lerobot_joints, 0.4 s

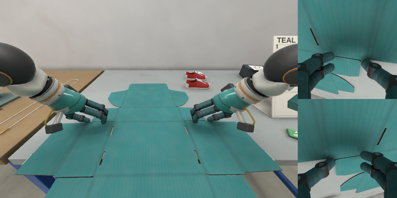R joints 52 62 -62 109 52 -52 -30, 489 -189 804, 42 26 -87, -13 97 23, 45, tips 0 -31 145, 12 31 147, -12 31 147. L joints 64 64 -79 111 50 -47 -17, 483 185 805, 42 -24 -88, 9 97 -23, 48, tips 0 34 145, 12 -31 146, -12 -31 146. Torso joints 482. Base. Head 0 32. Camera 197 0 1060, 85 0 -52, 0 -100 0
{"right_j1.pos": 52.0, "right_j2.pos": 61.6, "right_j3.pos": -62.5, "right_j4.pos": 109.1, "right_j5.pos": 51.7, "right_j6.pos": -52.5, "right_j7.pos": -30.2, "right_grip.pos": 35, "right_thumb_x.pos": 0.0, "right_thumb_y.pos": -30.5, "right_thumb_z.pos": 145.2, "right_index_x.pos": 11.5, "right_index_y.pos": 31.1, "right_index_z.pos": 146.5, "right_middle_x.pos": -11.5, "right_middle_y.pos": 31.1, "right_middle_z.pos": 146.5, "left_j1.pos": 64.1, "left_j2.pos": 64.3, "left_j3.pos": -78.9, "left_j4.pos": 110.9, "left_j5.pos": 50.1, "left_j6.pos": -46.7, "left_j7.pos": -17.2, "left_grip.pos": 38, "left_thumb_x.pos": 0.0, "left_thumb_y.pos": 33.9, "left_thumb_z.pos": 145.4, "left_index_x.pos": 11.5, "left_index_y.pos": -30.8, "left_index_z.pos": 146.5, "left_middle_x.pos": -11.5, "left_middle_y.pos": -30.8, "left_middle_z.pos": 146.5, "t1.pos": 482.1, "forward.pos": 0.0, "left.pos": 0.0, "turn_left.pos": 0.0, "pan.pos": 0.0, "tilt.pos": 31.6}

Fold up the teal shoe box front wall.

{"right_j1.pos": 49.9, "right_j2.pos": 63.0, "right_j3.pos": -62.1, "right_j4.pos": 113.1, "right_j5.pos": 49.4, "right_j6.pos": -54.0, "right_j7.pos": -26.2, "right_grip.pos": 38, "right_thumb_x.pos": 0.0, "right_thumb_y.pos": -33.9, "right_thumb_z.pos": 145.5, "right_index_x.pos": 11.5, "right_index_y.pos": 31.4, "right_index_z.pos": 146.9, "right_middle_x.pos": -11.5, "right_middle_y.pos": 31.4, "right_middle_z.pos": 146.9, "left_j1.pos": 63.2, "left_j2.pos": 65.3, "left_j3.pos": -79.0, "left_j4.pos": 113.2, "left_j5.pos": 49.3, "left_j6.pos": -46.5, "left_j7.pos": -17.0, "left_grip.pos": 38, "left_thumb_x.pos": 0.0, "left_thumb_y.pos": 34.7, "left_thumb_z.pos": 146.3, "left_index_x.pos": 11.5, "left_index_y.pos": -30.8, "left_index_z.pos": 146.6, "left_middle_x.pos": -11.5, "left_middle_y.pos": -30.8, "left_middle_z.pos": 146.6, "t1.pos": 481.6, "forward.pos": 0.0, "left.pos": -0.1, "turn_left.pos": 0.0, "pan.pos": 0.0, "tilt.pos": 31.6}
